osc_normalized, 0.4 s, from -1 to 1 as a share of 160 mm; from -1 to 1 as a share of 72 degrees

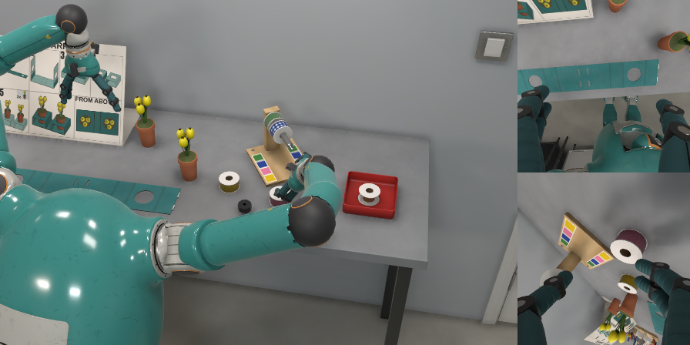R 479 -356 102, 56 46 -69, -83 23 -51, 77, tips 0 -48 145, 12 46 147, -12 47 147. L 408 163 289, 0 0 -100, 0 -100 0, 126, tips 0 75 145, 12 -74 147, -12 -74 147. Base. Camera -768 -719 1272, 70 25 -66, 32 -95 -2

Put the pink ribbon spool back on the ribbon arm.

[-0.045, 0.033, -0.085, -0.120, 0.141, 0.001, -0.23, 0.000, 0.000, 0.000, 0.000, 0.000, 0.000, 0.000, 0.000, 0.000, 0.000, 0.000, 0.000, 0.000, 0.000, 0.000, -1.00, 0.000, 0.000, 0.000, 0.000, 0.000, 0.000, 0.000, 0.000, 0.000, 0.000, 0.000, 0.000]
